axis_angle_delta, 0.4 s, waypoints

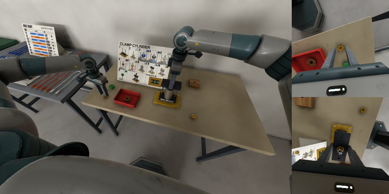R 601 -9 164, 0 0 -100, -100 1 0, 58. L 495 438 45, 0 0 -100, 17 99 0, 40. Base. Head 16 51. Camera 127 22 589, 60 17 -78, 27 -96 0

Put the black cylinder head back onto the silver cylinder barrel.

right position: 0.0 0.0 -1.9; rotation: -0.02 0.97 0.26 0.3; gripper: 4.8
left position: 0.0 0.0 -2.3
base: 0.0 0.0 0.0
head: -0.1 0.0
